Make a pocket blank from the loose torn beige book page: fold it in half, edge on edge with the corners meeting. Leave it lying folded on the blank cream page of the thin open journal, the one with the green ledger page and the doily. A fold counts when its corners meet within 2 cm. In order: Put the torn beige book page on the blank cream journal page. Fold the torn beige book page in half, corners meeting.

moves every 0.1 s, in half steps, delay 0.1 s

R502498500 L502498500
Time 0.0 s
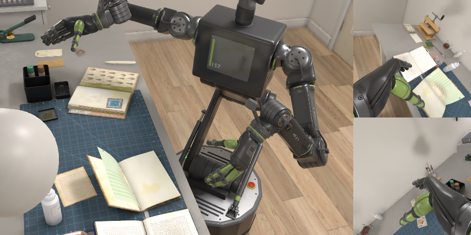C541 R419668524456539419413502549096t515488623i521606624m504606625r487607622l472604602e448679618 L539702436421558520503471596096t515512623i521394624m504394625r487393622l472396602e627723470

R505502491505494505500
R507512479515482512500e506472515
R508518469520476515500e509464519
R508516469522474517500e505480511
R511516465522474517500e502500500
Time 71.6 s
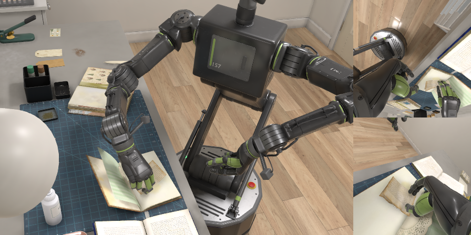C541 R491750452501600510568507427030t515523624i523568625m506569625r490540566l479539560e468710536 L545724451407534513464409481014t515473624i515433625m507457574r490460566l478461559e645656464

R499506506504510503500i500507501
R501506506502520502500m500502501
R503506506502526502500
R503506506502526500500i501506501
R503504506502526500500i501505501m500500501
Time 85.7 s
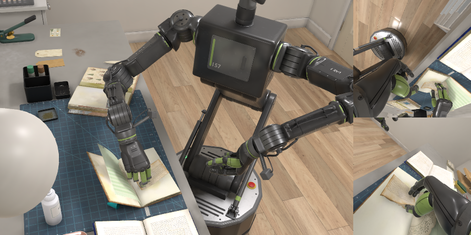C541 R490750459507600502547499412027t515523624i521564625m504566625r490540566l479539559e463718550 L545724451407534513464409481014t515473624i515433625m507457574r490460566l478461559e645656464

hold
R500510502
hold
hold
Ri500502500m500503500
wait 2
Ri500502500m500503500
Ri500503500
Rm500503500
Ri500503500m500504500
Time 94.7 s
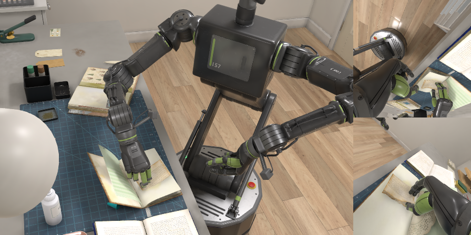C541 R490750458505600504548501412024t516528624i521566625m504568625r490541560l479540555e463717549 L545724451407534513464409481014t515473624i515433625m507457574r490460566l478461559e645656464

Ri501501501
Ri501500501
Ri501501501
Ri501502501
Ri500503501
Ri500504501
Ri500503500m500503500
hold
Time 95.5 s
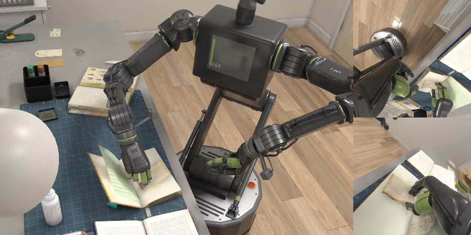C541 R490750458505600504548501412023t516528624i521566625m504568625r490541560l479540555e463717548 L545724451407534513464409481014t515473624i515433625m507457574r490460566l478461559e645656464

Rm500503500
Ri500504500m500504500
hold
Ri500505501m500504500
Ri500505501m500504501
Ri500505501m500504501
Rm500505501
Ri500505501
Rm499505501
R502512502i500505501
Rm500505501
hold
R502510502
R502506502
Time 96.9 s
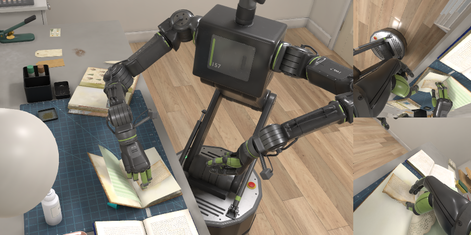C541 R490750459505600505548502412026t516530624i521569624m504575625r490541560l479540555e463717548 L545724451407534513464409481014t515473624i515433625m507457574r490460566l478461559e645656464

hold
R502504502i500505501m500505501
hold
Ri500505501
Ri500505501m500505501
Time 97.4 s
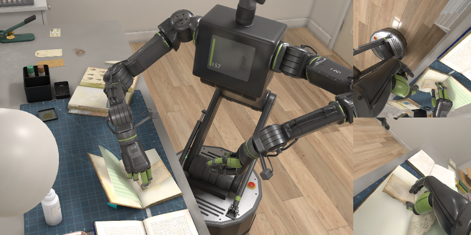C541 R490750459505600505548502412028t516530624i521570625m504577625r490541560l479540555e463717548 L545724451407534513464409481014t515473624i515433625m507457574r490460566l478461559e645656464

hold
Rm500505501
Rm499505501
Ri500504501m499505501
hold
R497498508
R492488515
R489478519495502495500i501503500m501503500
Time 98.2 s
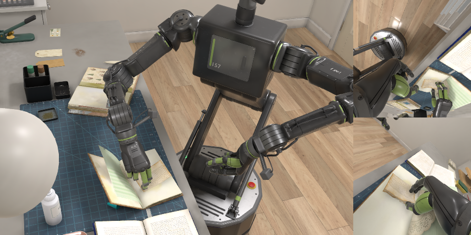C541 R490750459505600505548502412032t516530624i521573625m504582626r490541560l479540555e463717549 L545724451407534513464409481014t515473624i515433625m507457574r490460566l478461559e646656464

R491470523487502490500i500502500m501498500
R493472525482500485500i500503500
R495476524476500481500m500497500
R496482518476500481500m500498499
hold
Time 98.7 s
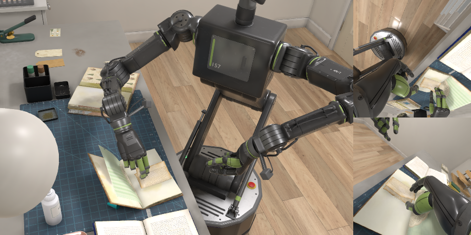C541 R488744464515598492546486413035t516530624i521578626m504582626r490541560l479540555e459720559 L545724451407534513464409481014t515473624i515433625m507457574r490460566l478461559e646656464

R499496504496500497500
hold
hold
Rt498491501i500495500m500497501
Rt498492501i502498501m499497501
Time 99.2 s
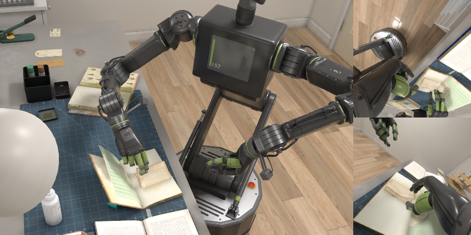C541 R488743465520597486546479414034t516529624i521578626m504580625r490541560l479540555e458721563 L545724451407534513464409481014t515473624i515433625m507457574r490460566l478461559e646656464

Rt498493500i501494499m499495499
Rt499496500i501494500m500495499
Ri501494499m501495498
Rt500499500i501494499m501495499
Ri501495499m500495499
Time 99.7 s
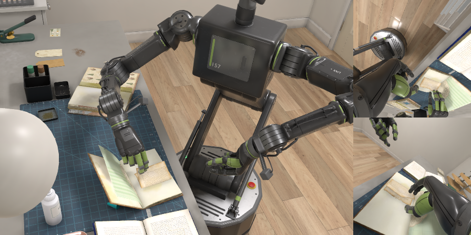C541 R488743465520597486546479414035t514520625i523569625m504572624r490541560l479540555e458721563 L545724451407534513464409481014t515473624i515433625m507457574r490460566l478461559e646656464

Ri500495499m500495499
Ri499495498m500495498
Ri499495499m500495498
Ri499495499m500495498
Ri500495498m500495498
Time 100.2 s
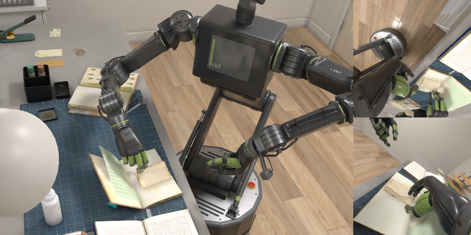C541 R488743465520597486546479414027t514520625i523561623m504564622r490541560l479540555e458721563 L545724451407534513464409481014t515473624i515433625m507457574r490460566l478461559e646656464

R500496502i500495498m500495498 L500498502498502500500
R499488508498500500500i499495498m500495498 L498496500486508500500
R496480516494502497500i499495498m500495498 L496492499472512500500
R498480518487504490500i499495498m500495498 L494490501466516499500
R500486516480504485500i500495498m500495498 L494490501466518499500e496492501
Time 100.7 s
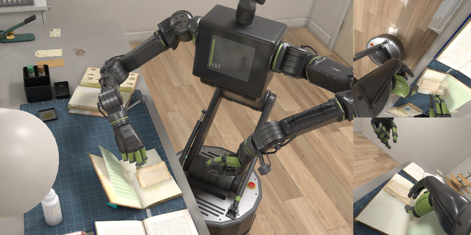C541 R488740467521596483544475414019t514520625i522553620m504556618r490541560l479540555e458721565 L544724451408536514463407496014t515473624i515433625m507457574r490460566l478461559e645654465

R502492514476504483500i500495498m500496498 L494492499466516499500e500502500
R504492513474506480500i499495497m501496497 L494494499468516500500e502506498
R504494513474506480500i499495497m501496497 L494492499467516502500e504510499
R505494511474506482500t500499500i499495497m500496497 L494492499466516501500e508518497
R505494511474506482500i500496497m500496497 L494492501466516499500e507522495
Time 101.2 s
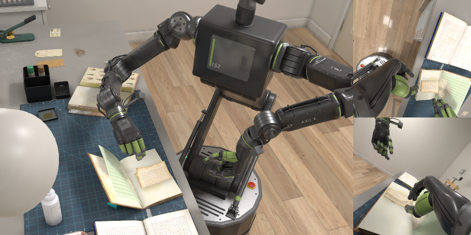C541 R489738469535585461534450420011t514520625i521545616m505549614r490541560l479540555e460728577 L542722450411542516465412531014t515473624i515433625m507457574r490460566l478461559e645654465

R505494511478506483500i500496497m500496497 L494492501468516500500e503516496
R501498508485504490500i499496497m500496497 L494494499467518502500e506518497
Ri499496497m500496497 L494494501466518501500e504522497
Ri498496497m500496497 L494494499466518499500e503520496
R502498500t500499500i498496497m500496497 L492494501468518500500
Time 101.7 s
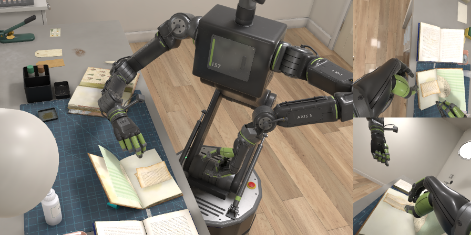C541 R489737470541575449526436427006t514519625i520538611m505543609r490541560l479540555e464734584 L541721450413547517472427562014t515473624i515433625m507457574r490460566l478461559e647660464

Ri499497497m500496496 L490494501467518502500e507526495
Rm500497496 L490496503467520502500e505530495
Ri500499498m500497496 L492496501469520502500
Ri500499498m500497496 L490496501469520502500
Ri500499498m500497496 L490498501470522500500
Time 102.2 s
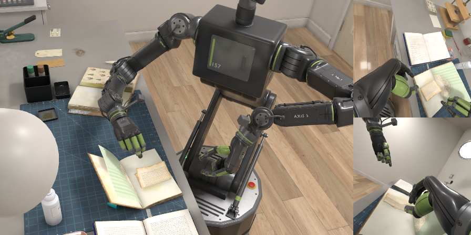C541 R490737470541575449526437427002t514518625i518534607m505537603r490541560l479540555e464734584 L538720450416552517486449585014t515473624i515433625m507457574r490460566l478461559e647665463

Ri500499498m500497496 L490500503470522500500
Ri500499498m500497496 L490498503469522502500e500526498
Ri500499498m500497496 L488498502469522502500e506528497
Rt500502500i500499498m500497496 L490498503470522500500e500518498
Rm500497496 L488498500470522500500e498510498
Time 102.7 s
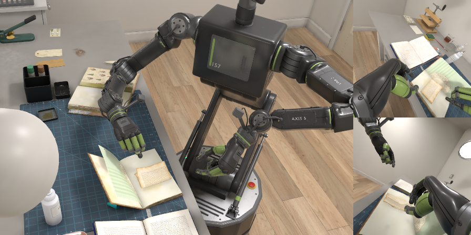C541 R490737470541575449526437427000t514518625i518533604m505532597r490541560l479540555e464734584 L535721450420557519505475597014t515473624i515433625m507457574r490460566l478461559e648670462

Rt501501500i500499498m500498496 L488500502471524502500e496510499
Rm500498496 L488498502469524502500
Rt502500500m500498497 L488498502470522500500
Ri500500499m500499497 L488498502472522500500
Rt501500500i501500499 L488502502471524502500
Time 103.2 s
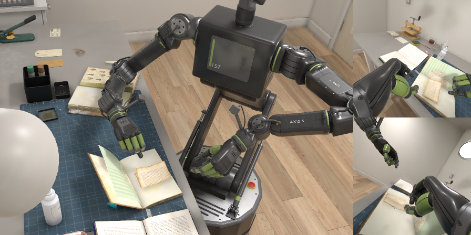C541 R490737470541575449526437427000t516520625i518531602m505529591r490541560l479540555e464734583 L531721450425563518526503597014t515473624i515433625m507457574r490460566l478461559e647672462

Ri501500498 L486502502471524502500
Ri500499498m500500498 L484502502471524502500
Rt501499500i500499498 L483504504474526501500
Ri500499498 L484506502474526501500
Rm500500499 L482506502473526502500
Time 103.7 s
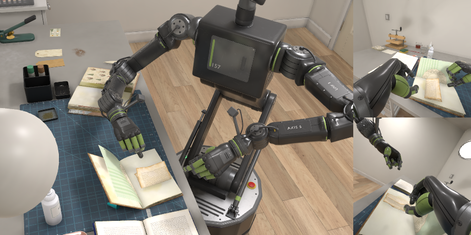C541 R489737470541575449526437427000t517519625i519531599m505529588r490541560l479540555e464734583 L527723450429568519548527584014t515473624i515433625m507457574r490460566l478461559e646676461

Ri500500499 L481506504475528503500
Ri500500499m501501499 L479508503476528501500
Ri500500499m501501499 L477510503476528501500
Ri500500499m500501499 L477510503476528501500
Ri500500498m500500498 L477512505476530501500
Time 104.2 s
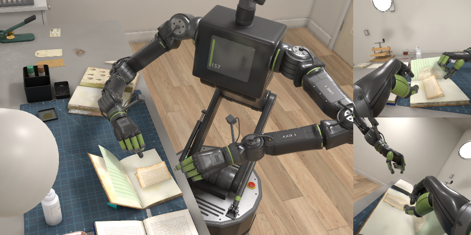C541 R489737470541575449526437427000t517519625i519530597m506530586r490541560l479540555e464734583 L521726450434572520567544560014t515473624i515433625m507457574r490460566l478461559e642681460

L477510503476530501500
Ri500500498m500500498 L477510503478528501500
L477510503477528503500
Ri500500498m500501498 L477510505475528503500
L479510503478526501500
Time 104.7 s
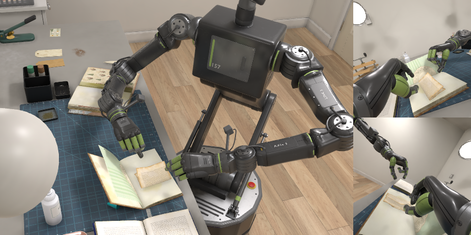C541 R489737470541575449526437427000t517519625i519530594m506530584r490541560l479540555e464734584 L515729451439576521579555528014t515473624i515433625m507457574r490460566l478461559e635687458

Ri500500498 L488504502486516500500
Rm500500498
Ri500500498
Rm500501498
Ri500500498
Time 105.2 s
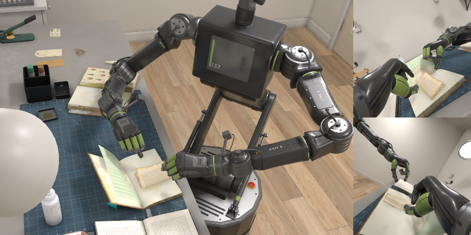C541 R489737470541575449526437427000t517519625i519530590m506531580r490541560l479540555e464734584 L513731451441578520581557516014t515473624i515433625m507457574r490460566l478461559e631689458

Rm500501499
Ri500500498m500501498 L502498502
L504496503500502500500
Ri500500498
Rm500501498
Ri500500498
hold
Rm500501499 Lt504498500i500496501m499500501
Ri500500499m500501499 Lt527487498i499479500m499500514r500501505l500500501
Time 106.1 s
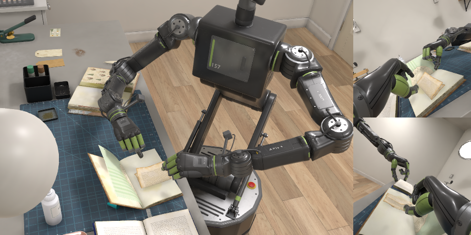C541 R489737470541575449526437427000t517519625i519530586m506533576r490541560l479540555e464734584 L513730451441578521581557515014t515473624i515433625m507457574r490460566l478461559e631689458

Rm500501499 Lt546467486i502450491m497471546r499493532l500500516
Ri500500498m500501498 Lt545451469i505440478m497418543r494453553l493478540
Lt520443458i510454476m498400512r494408532l481435535
Lt494453462i509477484m501428484r494411499l482424510
Ri500501499m500501499 Lt485473479i506489491l488444485
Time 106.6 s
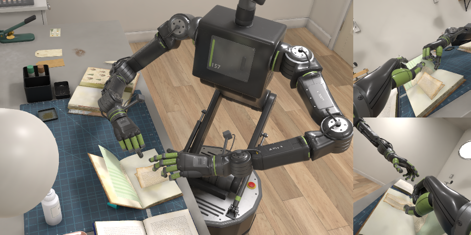C541 R489737470541575449526437427000t517519625i519530584m506535574r490541560l479540555e464734584 L513730451441578521581557515033t571423594i520369608m503380624r486412622l471435602e631689458

Rm500501499 Lt491492496i501499500m501494495l498479486
Ri500500499 Lt498506506i494522517m500521513r500506504
Ri500500498m500500499 Lt495521512i491555528m499569515r502545517l502519512
Lt484534511i493578520m501595481r505586497l511561511
Lt469541502i498564506m503573453r506582459l517576481
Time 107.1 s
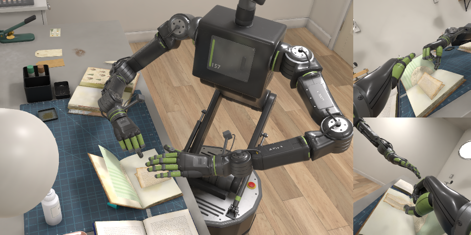C541 R489737470541575449526437427000t517519625i519531582m506536573r490541560l479540555e464734584 L513730451441578521581557515008t560407583i519385619m503384624r484378614l460385593e631689458

Ri500501499 Lt466542497i501537497m502530456r505546451l513554461
Lt467544494i500513498r502511471l509517463
Ri500500499 Lt472541492m500501494
Ri500500498 Lt474541490i499506499r500500494
R501502494 L496504503500502500500t475540491i499507498e492514501
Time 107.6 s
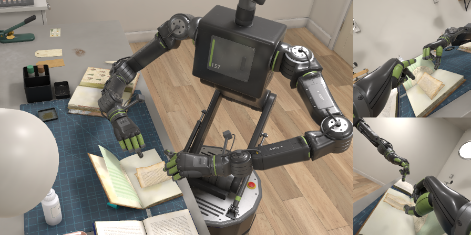C541 R489737470541575449526437427000t517519625i519532580m506536572r490541560l479540555e464734584 L513730451441578521581557515000t551413591i515440627m506456575r490460571l478461561e631689458

R500510484 L485512508500508500500t487545483i498503499
R501516476500502498500i500501499 L478520511500512500500t493530495i498503499
R499516474 L474522511500514502500t495513499i497497501
R499514476i500501499 L477518509500512502500t495511500i496493502
R501514478i500500498 L483516510500510500500t495512501i496492502
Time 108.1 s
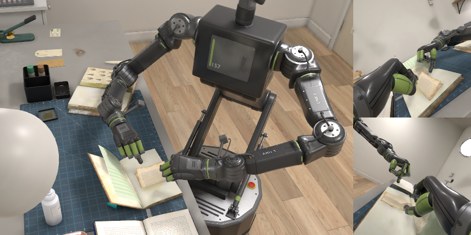C541 R489740466542575449524436427001t517519625i519532578m506536572r490541560l479540555e466736579 L508734453443578525582557509000t531444581i519462621m506457575r490460566l478461560e626695458

R504514482i500500498 L485514510500506500500i495489502
R506514487 L485516510500504500500t496512502i495487503
R507516491i500501499 L487516508t496512502i494486504
R496500501500500500500 L498498500t498506500i496493502
Ri500501499 Lt498503499
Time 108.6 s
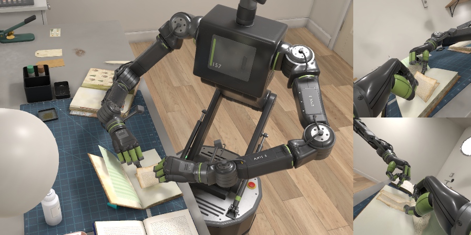C541 R489742462540575448525437427001t517519625i519533576m506536572r490541560l479540555e467736576 L505739456444578529582557504000t528455583i518454621m506457575r490460566l478461560e620699459

Ri500501499 Lt498501498i497497501
Lt498500499i497499500
R500502500i500500498 L496500501t498499499
R498500500i501500498 Lt497499499
Re488490502 Lt497499499
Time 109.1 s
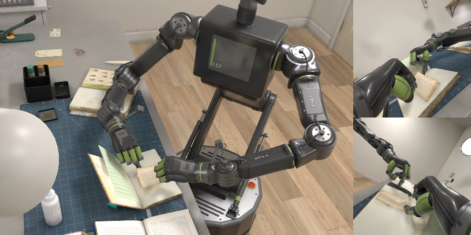C541 R489742462540576448525437427001t517519625i519534573m506536572r490541560l479540555e467736576 L505738455444578529582557504000t524457581i517449623m506457575r490460566l478461560e621698458

Ri500501499e479482505
R498498502e479478507
L504494503
Lt500499500
hold
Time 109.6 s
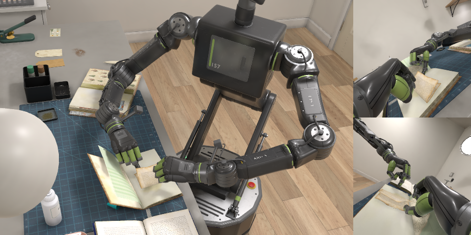C541 R488742462540575448525437427001t517519625i520535572m506536572r490541560l479540555e463733577 L505738455444578529582557504000t522457581i517449623m506457575r490460566l478461560e621698458

R500498500
R502498500 L500500500
Re484482502
Re467464506
Re463456505
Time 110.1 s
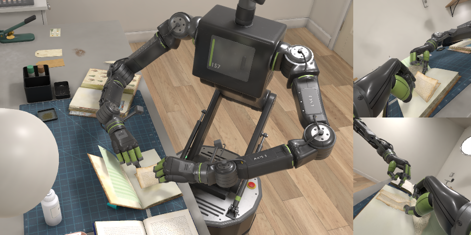C541 R488742462540575448525436427001t517519625i520535572m506536572r490541560l479540555e462731577 L505738455444578529582557504000t522456581i517449623m506457575r490460566l478461560e621698458

Re467456502 Lt499500500
Re470456500
Re474460499
Re478464497 L502498502
R502498502e482466496
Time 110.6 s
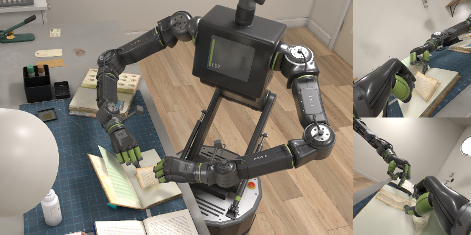C541 R488742462540575448525436427001t517519625i520535572m506536572r490541560l479540555e453719577 L505738455444578529582557504000t521456581i517449623m506457575r490460566l478461560e621698458

Re488478496
hold
hold
hold
hold
hold
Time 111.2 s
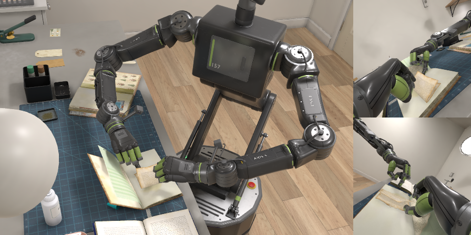C541 R488742462540575448525436427001t517519625i520535572m506536572r490541560l479540555e451715577 L505738455444578529582557504000t521456581i517449623m506457575r490460566l478461560e621698458

R506500499 L498502502
R509502495 L496504503
R509504493 L494506503
R509504495502500500500 L494506501
R508504497 L496506503
R506504497 L496504503
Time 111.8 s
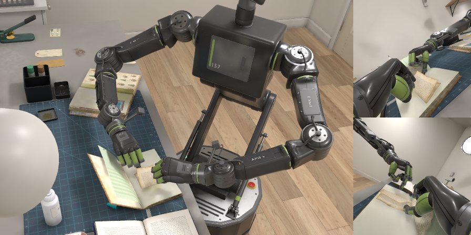C541 R490744461541576449525437427001t517519625i520535572m506536572r490541560l479540555e451715575 L503740455444578529582557504000t521456581i517449623m506457575r490460566l478461560e619699459

R506506497500498498500 L494506503
R504506499 L492506503
R502504500500500500500 L494506503
R502504500 L496506501500498500500
R504506503 L498504502
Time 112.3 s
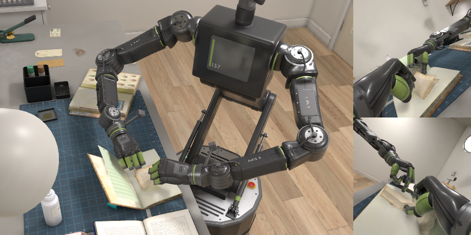C541 R491745460542576449525437426001t517519625i520535572m506536572r490541560l479540555e452717574 L501742456445578529582557504000t521456581i517449623m506457575r490460566l478461560e617701459

R504506503
R502496500t500499500 L502496500
Rt500499500
hold
hold
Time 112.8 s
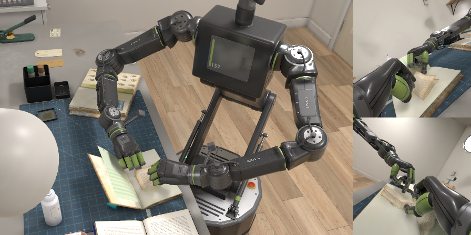C541 R491746460541576449525437426001t517520624i520535572m506536572r490541560l479540555e452717574 L501742456444578528582557505000t521456581i517449623m506457575r490460566l478461560e617701459

hold
hold
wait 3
L502500502
R504500503 L502506502
R504502503 L502510502
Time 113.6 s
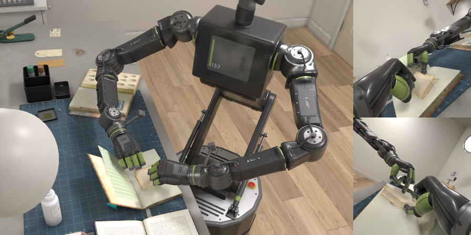C541 R491746460541576449525437426001t517520624i520535572m506536572r490541560l479540555e452717574 L501743456444578528582557505000t521456581i517449623m506457575r490460566l478461560e617701459

R502502500 L502510502
R502502500 L500508502
L500508500
L502508500i498501500
Rt500499500 L504506501
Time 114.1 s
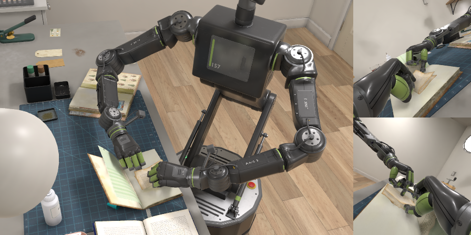C541 R491746460541576449525437427000t518521624i520535572m506536572r490541560l479540555e453717575 L500746456444578528582557505000t521456581i517449623m506457575r490460566l478461560e616703460

L502502500i499501500
L502500500i499501500
R502502500t500499500 L502500502i499501500
L502502502
Rt500499500 Li500501500
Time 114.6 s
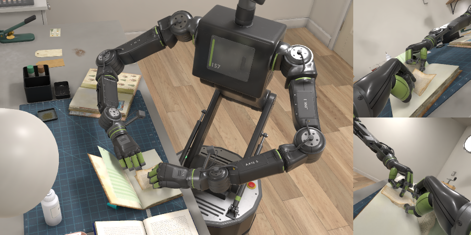C541 R491746460541576449525437426000t518522624i520535572m506536572r490541560l479540555e453717575 L501747456444578528582557505000t521456581i517450624m506457574r490460566l478461560e616704460

Li500502501
L502498500
Li500501500
Li500501500
L502500500
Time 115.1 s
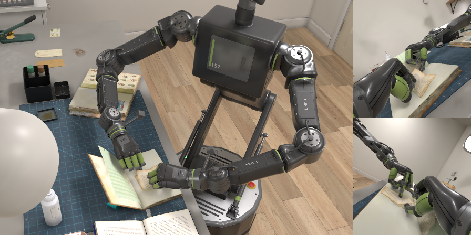C541 R491747460541576449525437426000t518522624i520535572m506536572r490541560l479540555e453718575 L501747456444578528582557505000t521456581i517453624m506457574r490460566l478461560e616705460

L502502500
L502504500
R504500501t500499500
L502502500
hold
Rt500499500
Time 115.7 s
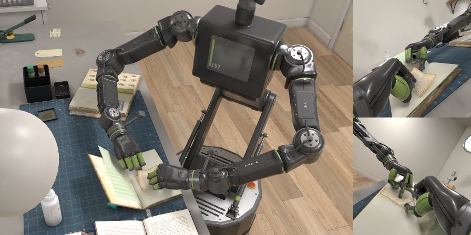C541 R491747460541576449525437426000t518523623i520535572m506536572r490541560l479540555e453718575 L501748456444578528582557505000t521456581i517452625m506457574r490460566l478461560e616705461

hold
R502502500 L502502498
L504502497
R502500498 L505500495
L505500493i500501500
L505500493
L505500495i500502499
